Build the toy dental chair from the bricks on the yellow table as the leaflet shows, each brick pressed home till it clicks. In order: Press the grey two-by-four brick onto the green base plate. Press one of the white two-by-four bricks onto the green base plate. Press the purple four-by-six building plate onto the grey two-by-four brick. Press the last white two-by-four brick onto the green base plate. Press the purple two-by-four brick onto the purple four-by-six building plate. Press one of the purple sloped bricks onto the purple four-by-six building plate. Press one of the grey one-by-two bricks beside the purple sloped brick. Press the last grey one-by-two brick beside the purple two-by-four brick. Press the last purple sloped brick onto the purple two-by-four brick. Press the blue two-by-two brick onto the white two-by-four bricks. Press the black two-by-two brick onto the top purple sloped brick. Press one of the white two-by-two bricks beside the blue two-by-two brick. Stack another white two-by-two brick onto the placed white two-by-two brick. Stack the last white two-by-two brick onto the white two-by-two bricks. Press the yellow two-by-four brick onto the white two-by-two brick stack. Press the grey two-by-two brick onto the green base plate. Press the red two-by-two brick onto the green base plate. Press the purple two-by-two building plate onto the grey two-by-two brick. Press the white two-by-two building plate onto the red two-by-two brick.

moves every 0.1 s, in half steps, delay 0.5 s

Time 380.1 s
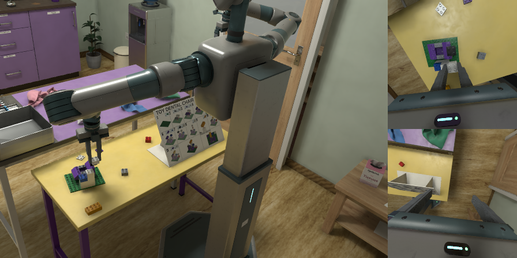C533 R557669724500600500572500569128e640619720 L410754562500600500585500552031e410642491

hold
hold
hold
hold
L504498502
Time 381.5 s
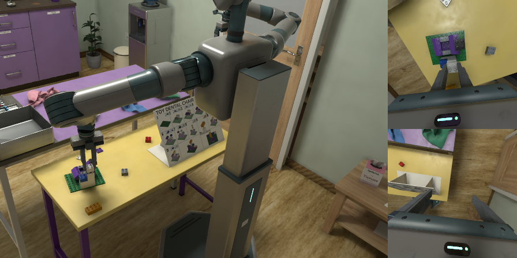C533 R557670724500600500572500569128e640619720 L407758556500600500587500550031e413642486

L501502499
L503500503e494500511
L501500504e492498512
L499500501
L498500494
L503500495
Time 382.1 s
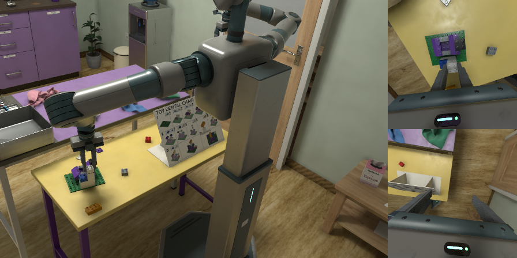C533 R557670725500600500572500569128e640619720 L406759556500600500587500550031e412642487

L509500498
L505500503
L500502506
L497506503
L500512500
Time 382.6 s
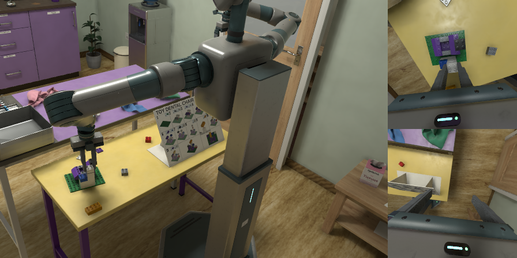C533 R557670725500600500572500569128e640619720 L406759556500600500587500550031e412642488

L500518497
L500522497
hold
hold
L499510499
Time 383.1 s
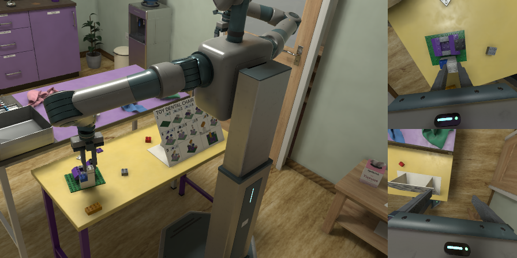C533 R557669724500600500572500569128e640619720 L407759556500600500587500550031e412642488

L499504499
hold
L501502499
hold
L501502499
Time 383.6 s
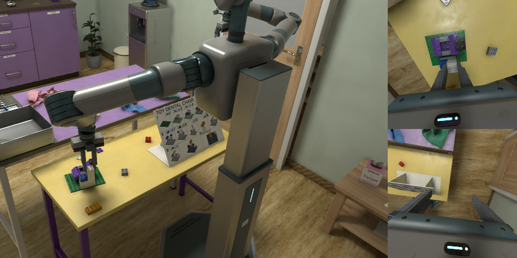C533 R558670725500600500572500569128e640619720 L407760556499600500587501550031e412642488

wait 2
L501502499500500500510
hold
L500502500
hold
L501492499
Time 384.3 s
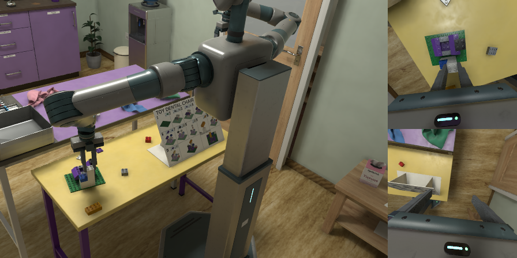C533 R557670725500600500572500569128e640619720 L407760556500600500587500550031e412642488

L501478499
L503462495
L505448485500498500500
L512452462500496500540
L521472436500492500540
L529506412500488500526
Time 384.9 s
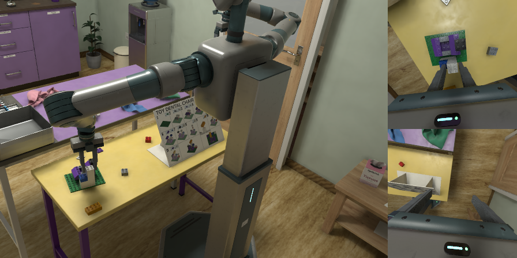C533 R557669724500600500572500569128e640619720 L406761556500600500587500550041e412642488

L534542400499486499500
L533568396500486500500
L535580394500486500500
L534582397500486500500
L533576401500488500500
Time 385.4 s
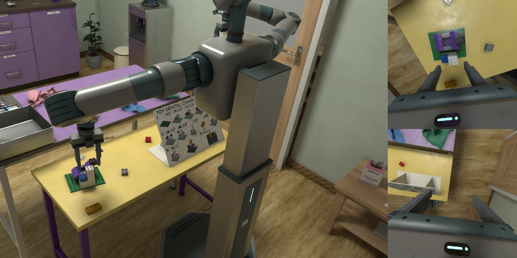C533 R557670725500600500572500569128e640619720 L408752551500600500586500552081e416638481

L528564417500490500500
L519546437500492500500
L514528461
hold
hold
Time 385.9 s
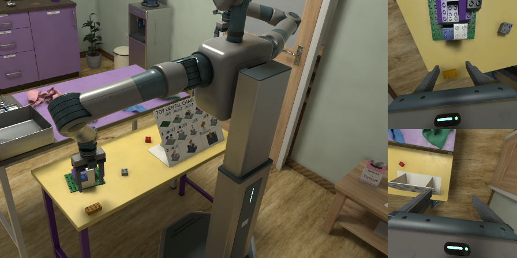C533 R557669724500600500572500569128e640619720 L415765530500600500580500560084e422636473

hold
L501500499
hold
hold
hold
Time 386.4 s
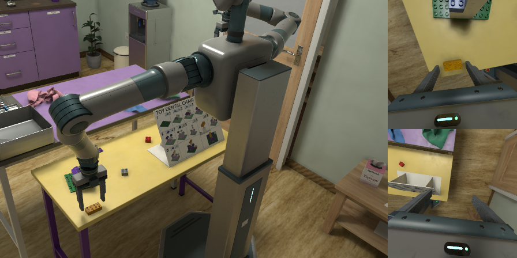C533 R557669724500600500572500569128e640619720 L418775518500600500576500564084e423636472

L504512499500498500500
L506524498
L506530498
L504528499
hold
L501508499
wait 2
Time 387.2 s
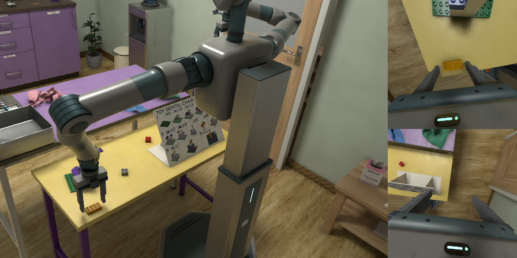C533 R557669724500600500572500569128e640619720 L419777517500600500576500565084e422638473

hold
L501498499500500500460
L501498499500500500460
L501498499500500500460
L501498499500500500490
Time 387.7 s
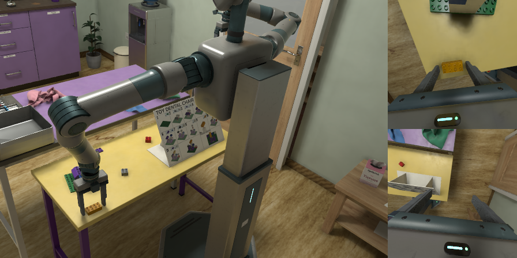C533 R557669724500600500572500569128e640619720 L419781517500600500576500565084e421640475

L501492501500498500490
L501482501501498501490
L498464510501490501500
L493446522500478500500
L488426540500458500500
L482414558500440500500
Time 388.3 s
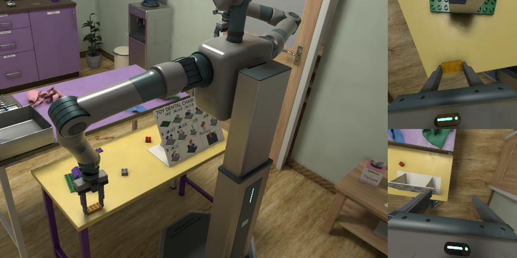C533 R557669724500600500572500569128e640619720 L419781517500600500576500565063e421640475

L480404571500426500500
L477400579500420500500
L477402579500418500500
L476412578501418499500
L475436581501418499500
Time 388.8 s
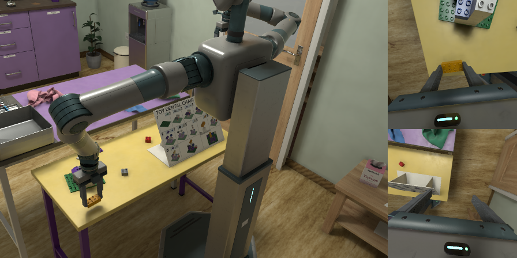C533 R557669724500600500572500569128e640619720 L418771522500600500564500577063e423636472

L474472582501416499500
L475502581500418500500e451530559
L476518575500424500500e451530568
L481520560500438500500
L488516543501456501500
